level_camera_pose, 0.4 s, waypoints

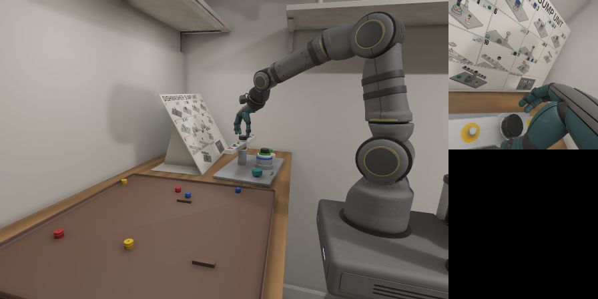R 72 149 899, -1 100 0, -43 0 90, 55, tips 12 6 104, 20 74 105, 6 73 105. Base. Camera 283, 1 23 97, 100 -3 0
R518537475499600500457500590055t500500500i500500500m500500500 B500500500

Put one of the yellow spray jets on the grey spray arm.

R511531459499600500437500578056t500499500i500501500m500501500
